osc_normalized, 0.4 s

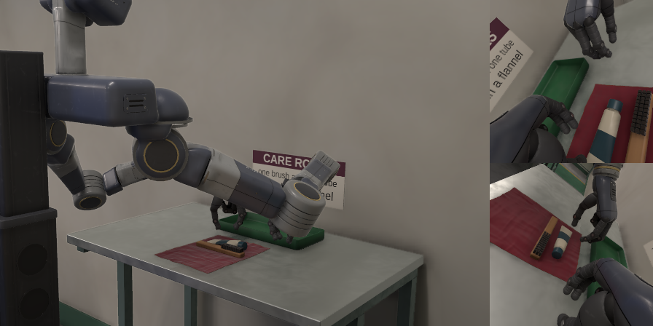R 565 -174 61, 0 1 -100, 15 99 0, 26, tips 15 26 124, 24 67 126, 6 67 125, -10 40 66, -22 39 60. L 561 24 56, 0 0 -100, -77 64 0, 37, tips 15 -21 124, 23 -73 125, 6 -73 125, -10 -41 66, -21 -39 60. Base. Camera -655 -1017 521, 77 62 -17, 63 -78 2

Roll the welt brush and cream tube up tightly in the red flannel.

[0.050, 0.196, -0.011, -0.003, -0.009, 0.067, 0.45, 0.000, 0.000, 0.000, 0.000, 0.000, 0.000, 0.000, 0.000, 0.000, 0.000, 0.000, 0.000, 0.000, 0.000, 0.000, 0.062, 0.083, -0.007, 0.002, 0.004, -0.459, 0.23, 0.000, 0.000, 0.000, 0.000, 0.000, 0.000, 0.000, 0.000, 0.000, 0.000, 0.000, 0.000, 0.000, 0.000, 0.000, 0.000, 0.000, 0.000]
